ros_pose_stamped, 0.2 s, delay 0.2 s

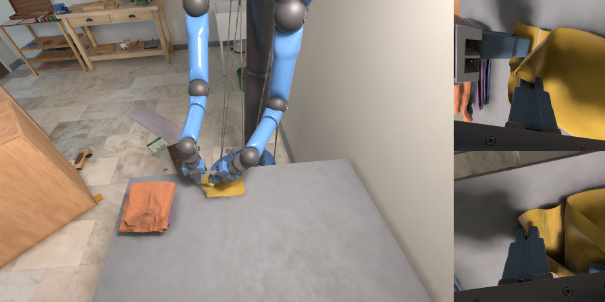R 532 53 824, 1 7 -100, -62 78 5, 2. L 514 126 855, 46 -59 -67, -41 52 -75, 3. Base. Camera 894 529 1643, -53 -42 -73, -57 82 -6
right_pose: {position: {x: 0.5319, y: 0.0530, z: 0.8238}, orientation: {x: -0.328, y: 0.944, z: 0.033, w: 0.016}}
right_gripper: {position: 0.0020}
left_pose: {position: {x: 0.5143, y: 0.1258, z: 0.8546}, orientation: {x: -0.298, y: 0.863, z: -0.386, w: 0.134}}
left_gripper: {position: 0.0029}
base: {forward: 0.0000, left: 0.0000, turn_left: 0.000}

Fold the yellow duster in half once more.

right_pose: {position: {x: 0.5158, y: 0.0692, z: 0.8548}, orientation: {x: -0.326, y: 0.943, z: 0.061, w: 0.026}}
right_gripper: {position: 0.0039}
left_pose: {position: {x: 0.4932, y: 0.1501, z: 0.8583}, orientation: {x: -0.296, y: 0.865, z: -0.385, w: 0.129}}
left_gripper: {position: 0.0049}
base: {forward: -0.0001, left: -0.0001, turn_left: 0.000}
